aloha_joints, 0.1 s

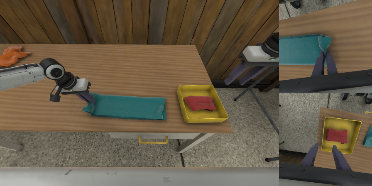R joints 72 68 -66 96 81 -92 26, 480 -408 964, 10 0 -99, 0 100 0, 50. L joints 73 55 -96 95 83 -60 39, 480 260 804, 9 -18 -98, 4 98 -18, 9. Torso joints 393. Base. Head 0 55. Camera 142 0 1351, 58 0 -81, 0 -100 0
[1.274, 0.961, -1.677, 1.661, 1.445, -1.049, 0.676, 0.07, 1.252, 1.187, -1.153, 1.679, 1.418, -1.614, 0.455, 0.39, 0.393, 0.000, 0.000, 0.000, 0.001, 0.952]

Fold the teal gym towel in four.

[1.319, 0.952, -1.660, 1.712, 1.436, -1.119, 0.739, 0.05, 1.252, 1.187, -1.153, 1.679, 1.418, -1.613, 0.455, 0.39, 0.393, 0.000, 0.000, 0.000, 0.001, 0.953]
